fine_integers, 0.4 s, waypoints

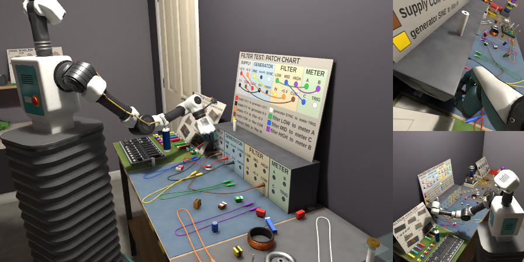R 523 -474 98, 33 -3 -94, -57 -80 -17, 0, tips 15 36 105, 19 56 108, 7 45 62, -10 44 56, -22 42 51. Base. Camera -728 -1186 637, 80 52 -32, 53 -84 -3
52344,-47435,9800,-28703,9516,-5048,0,1537,3615,10509,1853,5630,10781,675,4539,6229,-991,4355,5577,-2226,4206,5104,0,0,0

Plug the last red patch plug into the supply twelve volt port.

52274,-47362,9763,-28711,9472,-5067,690,1537,2924,10568,1788,6310,10764,676,4488,6383,-995,4307,5676,-2191,4204,5113,31,-21,3
